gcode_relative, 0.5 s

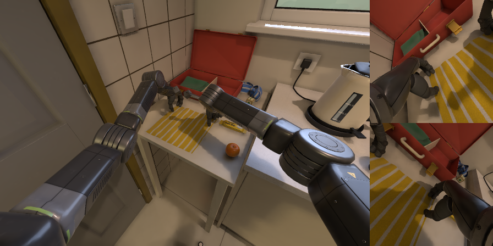R 665 28 855, 1 2 -100, 97 -24 0, 38, tips 15 20 125, 23 73 125, 7 73 125, -10 40 66, -21 39 60. L 733 222 855, 0 -2 -100, -93 37 0, 38, tips 15 -20 125, 24 -73 125, 6 -73 125, -10 -40 66, -21 -39 60. Base. Head 13 38. Camera 121 21 1336, 71 18 -68, 23 -97 -2

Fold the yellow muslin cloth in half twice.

T1 G91 G1 X-1.0 Y-0.2 Z-2.0 A0.0 B0.0 C0.0 S36.4
T1 M100 (thumb) -0.7 2.0 -1.4
T1 M100 (index) 0.0 0.9 0.0
T1 M100 (middle) -1.0 -1.7 -0.5
T2 G91 G1 X-0.8 Y-0.1 Z-3.1 A0.0 B0.0 C0.0 S29.0
T2 M100 (thumb) 0.9 -8.8 -1.2
T2 M100 (index) 0.0 3.0 0.0
T2 M100 (middle) 0.0 4.3 -1.2
T2 M100 (ring) 0.8 -0.9 -0.7
T2 M100 (little) -0.5 0.0 -1.1
